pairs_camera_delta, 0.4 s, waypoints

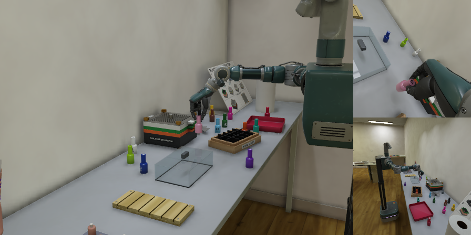R 100 -2 1587, 1 96 26, -100 2 -2, 5, tips 15 33 124, 15 62 126, 6 45 63, -10 42 56, -22 41 51. Base. Camera 1488, -2 -96 -27

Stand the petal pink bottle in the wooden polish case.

position x=+95 y=-16 z=+40 rotation rx=-0.1 ry=+0.0 rz=-0.3 grip=-5 thumb thumb_x=+1 thumb_y=+15 thumb_z=-5 index index_x=+2 index_y=-15 index_z=-5 middle middle_x=+0 middle_y=-1 middle_z=+0 ring ring_x=+0 ring_y=+0 ring_z=+0 little little_x=+0 little_y=+0 little_z=+0 | base forward=+0 left=+0 turn_left=+0.0
